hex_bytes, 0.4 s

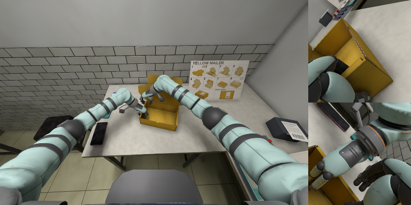R -46 509 447, 1 100 6, -99 0 13, 30, tips 13 18 104, 18 60 105, 3 60 105. L -77 589 392, 0 100 -1, -99 0 14, 3, tips 11 -31 103, 17 -46 104, 2 -48 104. Base. Head 0 46. Camera 1465, 0 75 66, 100 0 0

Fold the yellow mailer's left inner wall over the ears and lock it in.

8008008008008008009F58008008008008008008008008008177F57F0800800800FFF8057F27F9800800800800800800800800800800800
